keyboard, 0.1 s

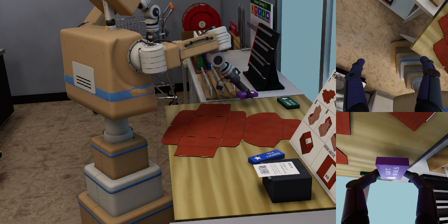R 319 615 1880, 60 78 17, -27 0 96, 49, tips 0 -34 145, 0 32 146. L -96 474 2049, 0 100 0, 59 0 -81, 126, tips 0 75 146, 0 -74 147. Base. Camera 669, -2 34 94, 100 7 0

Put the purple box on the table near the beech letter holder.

R> f3 x14
